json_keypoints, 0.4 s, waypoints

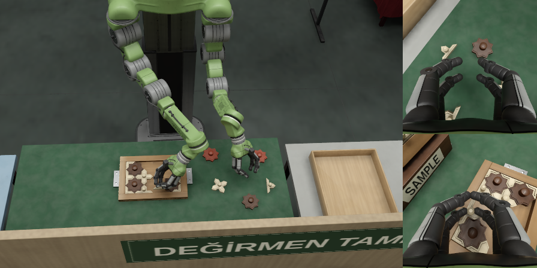R 658 -75 80, 33 -62 -72, -89 -46 0, 0, tips 18 -5 146, 18 8 146, -18 15 147, -18 -12 147. L 631 304 95, 54 30 -79, 48 -88 0, 27, tips 18 22 146, 18 -22 146, -18 -22 146, -18 22 146. Base. Camera 1506 -63 1674, -56 10 -82, 9 99 5
{"right": {"points": [618.7, -0.7, 165.5, 666.7, -70.2, 79.7, 648.9, -79.5, 79.7], "thumb": [18.4, -5.0, 146.4], "index": [18.4, 8.0, 145.8], "middle": [-18.4, 15.3, 147.0], "ring": [-18.4, -12.3, 147.3]}, "left": {"points": [566.2, 268.3, 189.7, 642.2, 283.4, 95.0, 619.4, 325.0, 95.2], "thumb": [18.4, 21.7, 146.5], "index": [18.4, -21.7, 146.1], "middle": [-18.4, -21.7, 146.1], "ring": [-18.4, 21.7, 146.1]}, "base": [0.0, 0.0, 0.000]}

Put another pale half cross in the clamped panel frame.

{"right": {"points": [619.3, 0.9, 157.0, 666.8, -70.0, 72.0, 649.0, -79.2, 72.1], "thumb": [18.4, -2.7, 145.4], "index": [18.4, 4.3, 144.2], "middle": [-18.4, 8.8, 144.4], "ring": [-18.4, -5.2, 144.9]}, "left": {"points": [566.3, 268.1, 189.9, 642.4, 283.2, 95.4, 619.5, 325.0, 95.6], "index": [18.4, -22.1, 146.2], "middle": [-18.4, -22.1, 146.2], "ring": [-18.4, 22.1, 146.2]}}
